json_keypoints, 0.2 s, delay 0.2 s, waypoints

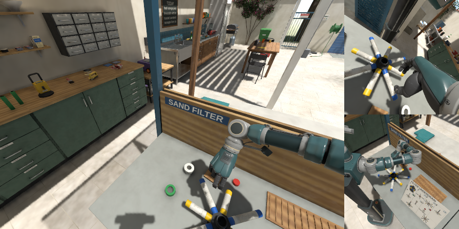R 385 -254 218, -1 0 -100, -67 74 1, 44, tips 15 17 124, 24 76 125, 6 76 125, -10 40 66, -21 39 59. Base. Camera 139 -18 768, 79 -11 -61, -14 -99 0
{"arm": {"points": [386.8, -254.3, 338.1, 406.8, -277.9, 217.9, 363.9, -230.6, 218.4], "thumb": [15.1, 17.3, 124.3], "index": [23.9, 75.8, 125.2], "middle": [6.2, 76.4, 125.5], "ring": [-10.2, 40.0, 65.7], "little": [-21.1, 39.2, 59.3]}, "base": [0.0, 0.0, 0.000]}

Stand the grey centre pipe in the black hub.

{"arm": {"points": [471.3, -296.9, 368.1, 469.5, -328.7, 248.1, 470.9, -264.6, 248.2], "thumb": [14.7, 16.4, 124.3], "index": [23.8, 75.9, 125.2], "middle": [6.2, 76.9, 125.4], "ring": [-10.3, 40.6, 65.3], "little": [-20.7, 39.2, 59.5]}, "base": [-0.6, -0.8, -0.001]}
